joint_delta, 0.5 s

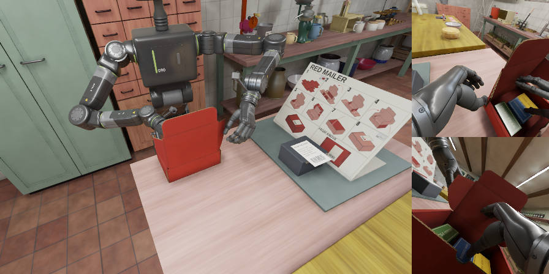R joints 44 40 -65 118 -23 -42 75, 524 -38 912, 67 33 -66, 59 29 75, 96, tips 16 -12 123, 21 106 124, 4 106 125, -12 105 122, -28 103 103. L joints 96 52 -101 100 82 -25 67, 564 112 957, -2 -69 -72, -100 3 0, 27, tips 15 -28 124, 21 -70 125, 4 -69 125, -12 -70 122, -28 -73 110. Torso joints 259. Base. Camera 1115 -134 1430, -75 22 -62, 31 95 -4

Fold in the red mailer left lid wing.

R490498501492486508506500t501483492i500500500m500501500r500505498l500502500 L484452519524362474655506t501507501i500500500r500500500l500500500 B500500500
